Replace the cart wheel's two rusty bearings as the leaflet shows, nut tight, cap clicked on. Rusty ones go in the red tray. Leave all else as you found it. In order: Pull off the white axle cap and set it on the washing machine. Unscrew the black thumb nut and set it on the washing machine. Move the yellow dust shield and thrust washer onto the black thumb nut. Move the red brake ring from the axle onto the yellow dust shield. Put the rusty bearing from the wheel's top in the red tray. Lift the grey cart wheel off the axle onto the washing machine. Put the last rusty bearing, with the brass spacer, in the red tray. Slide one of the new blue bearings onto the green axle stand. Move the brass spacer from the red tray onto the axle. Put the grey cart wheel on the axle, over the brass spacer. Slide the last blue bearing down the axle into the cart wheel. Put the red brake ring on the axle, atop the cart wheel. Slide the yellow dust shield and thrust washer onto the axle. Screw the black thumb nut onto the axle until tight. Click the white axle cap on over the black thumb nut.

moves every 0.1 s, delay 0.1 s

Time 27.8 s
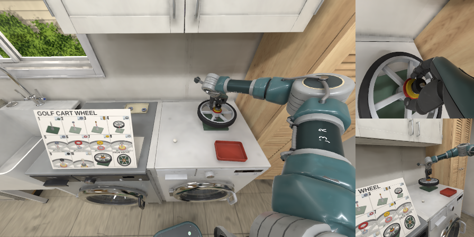C545 R555616388503600502576497565046t515518624i523575625m506583626r490540566l478539560e585544308

R492500471m499487498e510499493
R507499470m498490498e517500488
R518501473m498493499e521503485
R525502484m498499500
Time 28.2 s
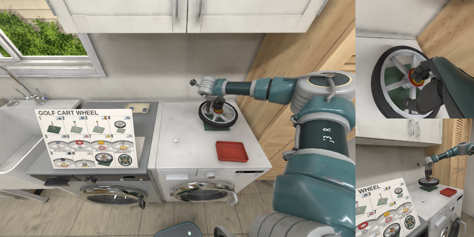C545 R551615380503600502575496566040t515518624i523575625m507571624r490540566l478539560e589543306

R525501494m499501501
R523500507i501504501m500504501
R518500518i501507501m501505501
R504500525i502509502
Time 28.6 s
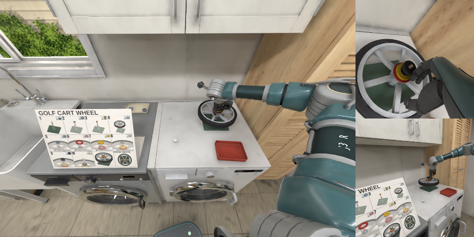C545 R561616377503600502576497565037t515518624i522569624m506571625r490540566l478539560e595545302

R491498525i503507501
R493496518
R502494510i501498500
R505495504i499497500
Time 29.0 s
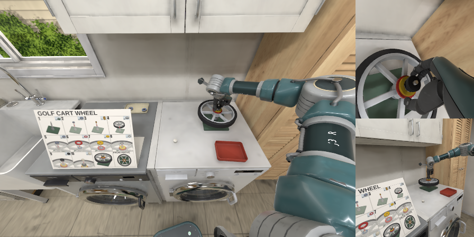C545 R561616386503600501576497565045t515518624i525580626m506577626r490540566l478539560e590545304

Ri499496500
Ri499497499
hold
Rt500503500i500496500m500497500
